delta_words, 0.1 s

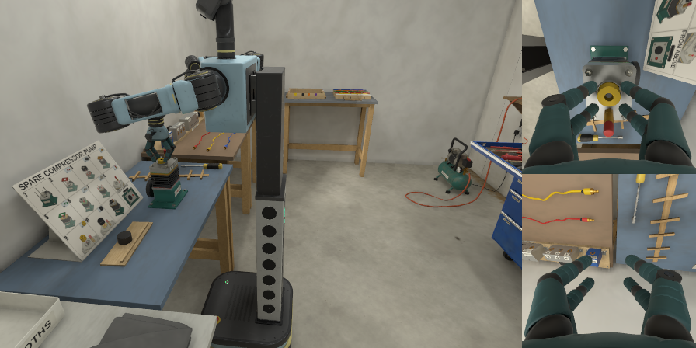R -384 341 1579, -30 93 23, -14 19 -97, 44, tips 19 -30 131, 19 30 131, -19 30 131, -19 -30 131. L -409 463 1175, 1 100 0, -99 1 12, 30, tips 19 23 131, 19 -23 131, -19 -23 131, -19 23 131. Base. Camera 667, 0 42 91, 100 0 0

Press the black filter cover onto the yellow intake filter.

R right 0 open 1t500499500i500500500m500500500r500500500 L left 2 up 16 near 6 tipaway 2 ccw 5 tipleft 2 open 1t500500500m500500500r500500500 B500500500
